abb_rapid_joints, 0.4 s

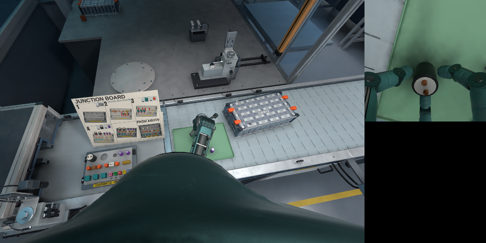R joints 22 8 88 14 -58 158, 473 -135 42, 0 0 -100, -100 6 0, 44, tips 0 -31 152, 26 15 152, -26 15 152. Torso joints 827. Base. Camera 96 -5 855, 50 -4 -87, -8 -100 0
MoveAbsJ [22.1,8.3,87.9,14.1,-58.4,158.0], vmax, fine, tool0;
g_MoveTo 44.4;
Set_thumb [0.0,-30.6,152.5];
Set_index [26.4,15.2,152.3];
Set_middle [-26.4,15.2,152.3];
Set_torso [827.3];
Set_base [0.0,0.0,0.0];

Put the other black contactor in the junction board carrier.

MoveAbsJ [22.1,8.3,88.0,14.1,-58.4,158.0], vmax, fine, tool0;
g_MoveTo 32.9;
Set_thumb [0.0,-23.3,152.5];
Set_index [20.9,12.4,152.3];
Set_middle [-21.0,12.4,152.3];
